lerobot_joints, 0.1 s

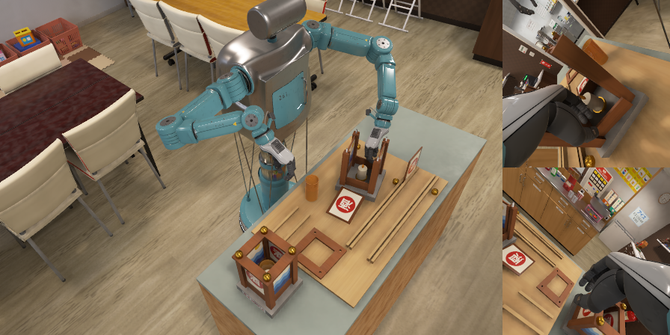R joints 115 89 -95 131 75 -74 44, 401 -361 1156, 0 0 -100, 100 0 0, 16, tips 15 31 124, 21 63 126, 4 62 125. L joints 79 38 -100 90 95 -36 -45, 491 102 915, 17 2 -99, -8 100 0, 18, tips 15 -30 124, 21 -63 125, 4 -63 125. Torso joints 381. Base. Camera 978 -998 2101, -52 45 -73, 72 69 -10
{"right_j1.pos": 114.6, "right_j2.pos": 89.2, "right_j3.pos": -94.6, "right_j4.pos": 131.4, "right_j5.pos": 75.2, "right_j6.pos": -74.2, "right_j7.pos": 44.1, "right_grip.pos": 17, "right_thumb_x.pos": 15.3, "right_thumb_y.pos": 31.1, "right_thumb_z.pos": 124.1, "right_index_x.pos": 21.0, "right_index_y.pos": 62.5, "right_index_z.pos": 125.9, "right_middle_x.pos": 3.6, "right_middle_y.pos": 62.5, "right_middle_z.pos": 125.2, "left_j1.pos": 78.5, "left_j2.pos": 37.7, "left_j3.pos": -99.6, "left_j4.pos": 89.7, "left_j5.pos": 94.9, "left_j6.pos": -35.7, "left_j7.pos": -44.5, "left_grip.pos": 19, "left_thumb_x.pos": 15.5, "left_thumb_y.pos": -30.0, "left_thumb_z.pos": 124.0, "left_index_x.pos": 20.7, "left_index_y.pos": -63.3, "left_index_z.pos": 125.2, "left_middle_x.pos": 4.1, "left_middle_y.pos": -63.4, "left_middle_z.pos": 125.3, "t1.pos": 380.9, "forward.pos": 0.0, "left.pos": 0.0, "turn_left.pos": 0.0}

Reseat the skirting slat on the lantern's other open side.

{"right_j1.pos": 114.6, "right_j2.pos": 89.2, "right_j3.pos": -94.6, "right_j4.pos": 131.4, "right_j5.pos": 75.2, "right_j6.pos": -74.2, "right_j7.pos": 44.1, "right_grip.pos": 17, "right_thumb_x.pos": 15.4, "right_thumb_y.pos": 31.2, "right_thumb_z.pos": 124.1, "right_index_x.pos": 21.0, "right_index_y.pos": 62.6, "right_index_z.pos": 125.9, "right_middle_x.pos": 3.7, "right_middle_y.pos": 62.5, "right_middle_z.pos": 125.2, "left_j1.pos": 75.5, "left_j2.pos": 36.5, "left_j3.pos": -99.4, "left_j4.pos": 86.8, "left_j5.pos": 94.9, "left_j6.pos": -34.2, "left_j7.pos": -47.1, "left_grip.pos": 19, "left_thumb_x.pos": 15.5, "left_thumb_y.pos": -29.8, "left_thumb_z.pos": 124.0, "left_index_x.pos": 20.7, "left_index_y.pos": -63.5, "left_index_z.pos": 125.2, "left_middle_x.pos": 4.2, "left_middle_y.pos": -62.9, "left_middle_z.pos": 125.4, "t1.pos": 380.9, "forward.pos": 0.0, "left.pos": 0.0, "turn_left.pos": 0.0}
